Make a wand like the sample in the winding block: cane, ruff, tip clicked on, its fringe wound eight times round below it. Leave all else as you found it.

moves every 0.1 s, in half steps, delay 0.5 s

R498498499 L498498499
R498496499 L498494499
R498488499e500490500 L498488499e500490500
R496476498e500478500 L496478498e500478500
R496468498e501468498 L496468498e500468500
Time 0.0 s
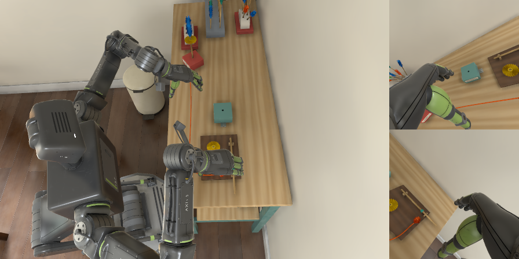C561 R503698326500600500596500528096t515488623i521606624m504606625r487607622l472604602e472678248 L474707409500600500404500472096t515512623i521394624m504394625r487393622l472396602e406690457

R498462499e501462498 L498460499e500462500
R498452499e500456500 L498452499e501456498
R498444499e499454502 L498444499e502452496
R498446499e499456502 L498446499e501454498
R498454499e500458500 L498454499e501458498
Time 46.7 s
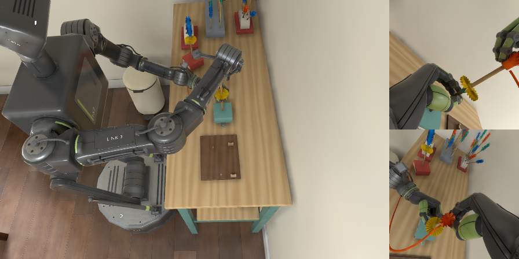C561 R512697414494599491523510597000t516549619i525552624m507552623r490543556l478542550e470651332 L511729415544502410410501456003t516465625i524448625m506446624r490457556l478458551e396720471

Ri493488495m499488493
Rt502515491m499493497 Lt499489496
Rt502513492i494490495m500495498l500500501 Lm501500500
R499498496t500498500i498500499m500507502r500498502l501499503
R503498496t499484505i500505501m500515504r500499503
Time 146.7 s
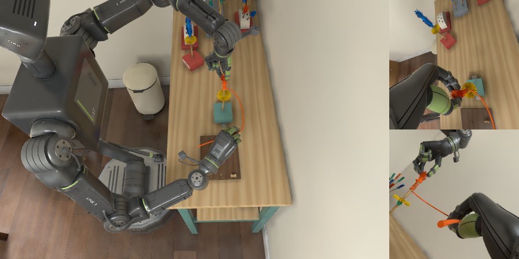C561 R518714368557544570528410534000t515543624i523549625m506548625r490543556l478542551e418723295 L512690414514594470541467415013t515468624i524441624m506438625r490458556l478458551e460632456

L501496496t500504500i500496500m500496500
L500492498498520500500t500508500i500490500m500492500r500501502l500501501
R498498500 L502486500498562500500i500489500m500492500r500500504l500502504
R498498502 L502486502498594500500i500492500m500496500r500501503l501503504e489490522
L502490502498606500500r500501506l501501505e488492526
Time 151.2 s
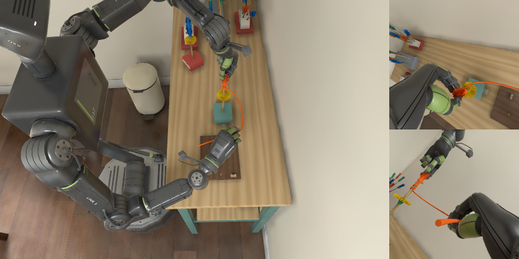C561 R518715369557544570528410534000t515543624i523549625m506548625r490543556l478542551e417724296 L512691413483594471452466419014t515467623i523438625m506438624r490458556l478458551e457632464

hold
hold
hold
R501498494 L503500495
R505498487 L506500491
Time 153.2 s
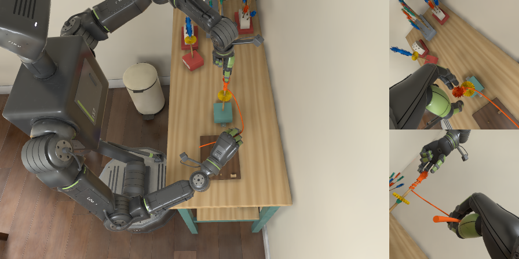C561 R520715367557544570528410534000t515543624i523549625m506548625r490543556l478542551e418724296 L514688412494594466482466408033t515477624i524428625m506429625r490459561l478460555e459630457

R498500500 L497498493498606500500
L497498495498606500500r500501501e497522516
L497498495498606500500
R498498500 L495498495498608500500
L493500494500608500500e510524492
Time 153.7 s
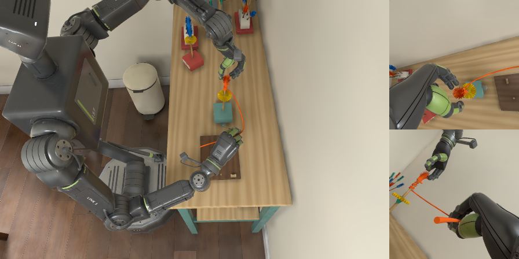C561 R520715367557544570528410534000t515543624i523549625m506548625r490543556l478542551e418723297 L514688412469594485416466458034t515478625i524428625m507429626r490459564l478460558e456632465

L493506496500606498500e511520488
L493510496498606498500t500497500i500503501m500503500e516526481
R498500500 L492508498498608500500t501494499i500501500m500503499e517526475
L492502500500600500500t500494500i500504500m500505500e516520473
Re503496495 L494500501500562500500t500495500i500506500m500505500e510508482
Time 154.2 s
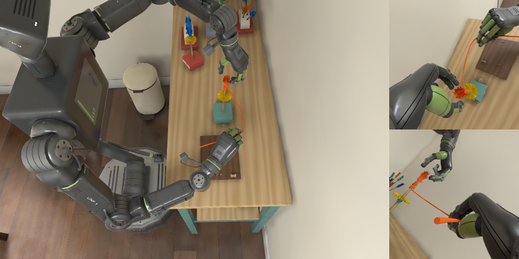C561 R520716367557544570528410534000t515543624i523549625m506548625r490543556l478542551e418724297 L514688411472594521425465557034t515478625i524429625m507429626r490460566l479460559e456638469

L496500501t500496500i500505500m500505500
L497498504t500496500i500505500m500505500
R495496503 L495498503500498500500t500500499i500501500m500501500
R493496507 L493500505500488500500t500494498i499504499m500503499
R490498510 L492500509500472500500t501488496i499506498m499505497r500500497l500500498
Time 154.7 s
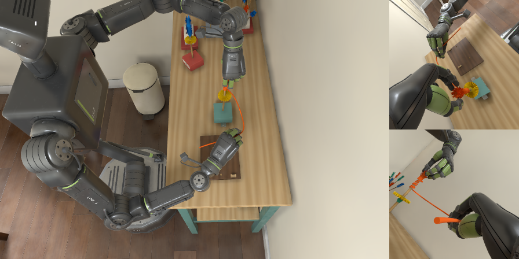C561 R520716367557544570528410534000t515543624i523549625m506548625r490543556l478542551e418724297 L514690411501594534502466594025t515473624i524431625m507433625r490460566l479460559e459644464

R491498513 L494498509500442500500t501486496i499507498m499507497
R493498513 L497498505502412498500t501486496r500500497l501500497
R494498509 L501498504502400498500r500500497e485482521
R495496505 L501498504500396500500i499506498m500508497l501499498
R497496504 L502498502500396500500t501486496r500500497l500500498e487476512
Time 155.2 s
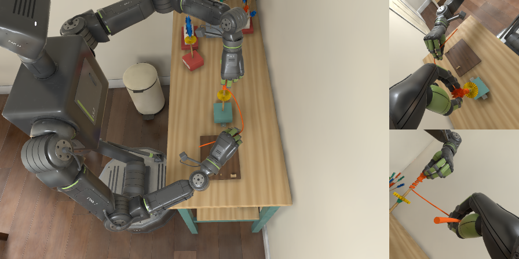C561 R519716368557544570528410534000t515543624i523549625m506548625r490543556l478542551e418723296 L513691412499594534500466594016t515469624i524437625m507438625r490460566l479460559e459644464

L502498502500396500500i499507498m500509497l500500498
R498498502 L499498504502396500500i499506498r500499497l500500498
R497498504 L497500505502396500500l500499498e500476490
R497498505 L497500504500396500500
R497496504 L497500504500396500500t501485495r500499498l500499498
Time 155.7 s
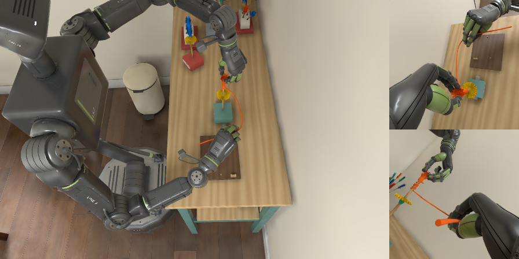C561 R518716371557544570528410534000t515543624i523549625m506548625r490543556l478542551e418724297 L512691413474594522429466561014t515467624i524439625m506438625r490460561l479460555e455641471

R497496504 L495500503500396500500e512484472
L495500503500396502500
R497498504 L493500503500396502500i499505499r500499499
R497498504 L493500503502396500500e515496466
R497498504 L492500500502396500500
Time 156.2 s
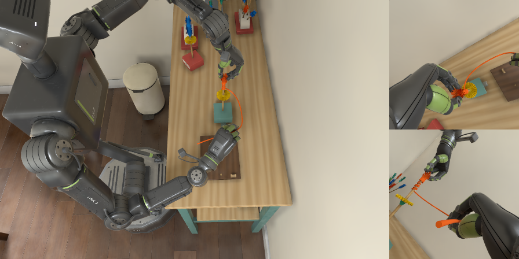C561 R518716372557544570528410534000t515543624i523549625m506548625r490543556l478542551e418724297 L512691413468594491409466475014t515467624i524439624m506438625r490459558l478459553e454634470

R497498504 L492500498500396500500e513498468
R497498504 L492500498498398500500e512502472
R497496504 L492500498500404500500e512506474
L494500499500440502500e508506483
hold
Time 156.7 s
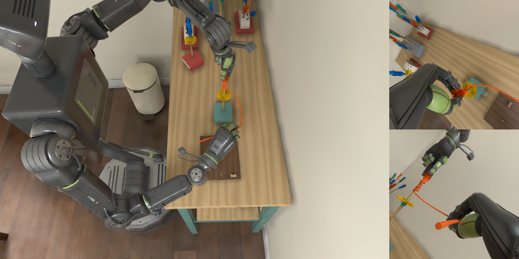C561 R518716372557544570528410534000t515543624i523549625m506548625r490543556l478542551e418724298 L512690414487594469462466414014t515467624i524439625m506438625r490458556l478459551e457631463

L500500500498496500500
hold
hold
R504500491 L505500495498538500500
R508500481 L510500492498570500500
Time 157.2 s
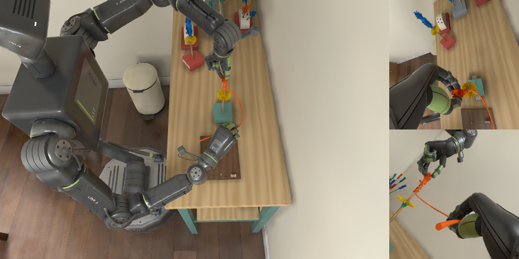C561 R517715373557544570528410534000t515543624i523549625m506548625r490543556l478542551e418724298 L512690414514594470540467415014t515467624i524439625m506438625r490458556l478459551e460631456

R506498479 L510500492498562500500t499485495r499499500
R506498483 L508500491498542500500t499489497i499504499m500506497
R502498490 L505498495496522499500t499496499i500501500m500502499r500500499
Lt499501500i500499500m500499500r501501500
L501496496498502498500t499503500i500497500m500497500
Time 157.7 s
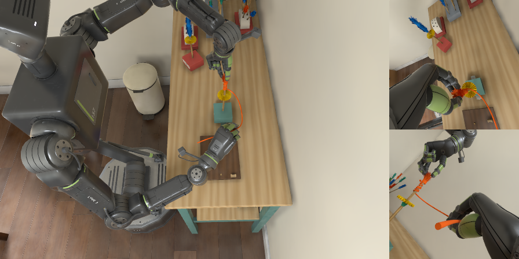C561 R518716372557544570528410534000t515543624i523549625m506548625r490543556l478542551e418724298 L513690413509594468525467409014t516467624i524439625m506438625r490458556l478459551e460632456

L501494496498510498500t500505500i500495500m500494501
L500488498498546500500t499509500i500491500m501490500r500501504l500500503e494492511
L502484500498584500500t500507500m501493500l500501503e489492522
L502488498498602500500r499501507l501502506e486494528
R498498502 L502494498498606500500t500501500
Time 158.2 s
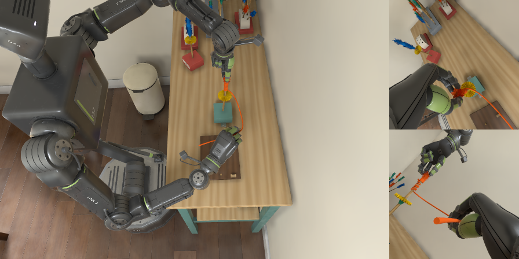C561 R519716369557544570528410534000t515543624i523549625m506548625r490543556l478542551e418723297 L514690412500594466502466406016t516469624i524438625m505438625r490458556l478459551e460632457

L501496496500606500500r500501504l500500503
L501498494500604500500r500500502l500500502
L499498494498604500500r500500502l500500502e493516523
R498498500 L497498495498606500500
L497498495498606500500
